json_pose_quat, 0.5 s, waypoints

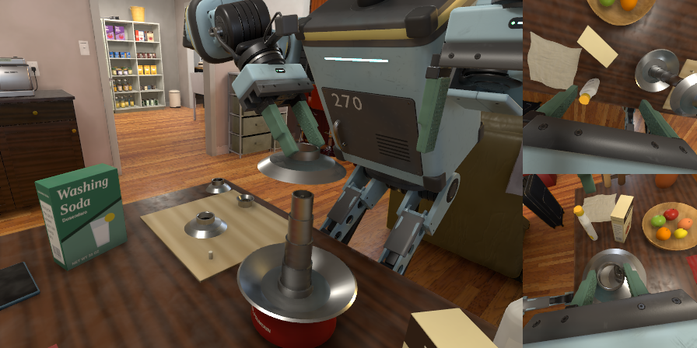R 483 165 288, -6 65 -75, 100 9 0, 48. L 464 386 327, 0 0 -100, 0 -100 0, 110. Camera 798 474 407, -57 -74 -36, -79 61 3
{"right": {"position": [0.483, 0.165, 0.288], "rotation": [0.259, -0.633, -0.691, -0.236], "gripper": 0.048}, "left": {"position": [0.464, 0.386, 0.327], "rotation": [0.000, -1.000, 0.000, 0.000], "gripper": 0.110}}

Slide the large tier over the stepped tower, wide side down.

{"right": {"position": [0.498, 0.191, 0.254], "rotation": [0.259, -0.632, -0.690, -0.240], "gripper": 0.036}, "left": {"position": [0.463, 0.386, 0.327]}}
